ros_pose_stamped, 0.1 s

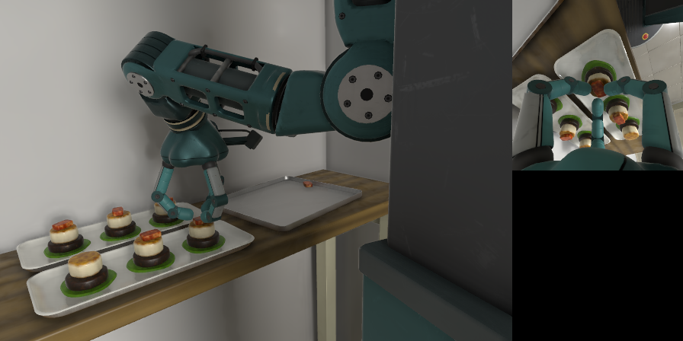R 308 134 47, 0 0 -100, -72 69 0, 22, tips 0 -20 136, 17 10 136, -16 9 136. Base. Camera -237 245 255, 91 -35 -24, -37 -93 -5
pose: {position: {x: 0.3084, y: 0.1344, z: 0.0467}, orientation: {x: -0.391, y: 0.920, z: 0.001, w: 0.000}}
gripper: {position: 0.0218}
thumb: {thumb_x: 0.0000, thumb_y: -0.0198, thumb_z: 0.1363}
index: {index_x: 0.0168, index_y: 0.0097, index_z: 0.1363}
middle: {middle_x: -0.0159, middle_y: 0.0092, middle_z: 0.1363}
base: {forward: 0.0000, left: 0.0000, turn_left: 0.000}

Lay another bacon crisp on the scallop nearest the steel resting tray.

pose: {position: {x: 0.3084, y: 0.1344, z: 0.0468}, orientation: {x: -0.391, y: 0.920, z: 0.001, w: 0.000}}
gripper: {position: 0.0336}
thumb: {thumb_x: 0.0000, thumb_y: -0.0268, thumb_z: 0.1363}
index: {index_x: 0.0238, index_y: 0.0137, index_z: 0.1363}
middle: {middle_x: -0.0229, middle_y: 0.0132, middle_z: 0.1363}
base: {forward: -0.0001, left: 0.0000, turn_left: 0.000}
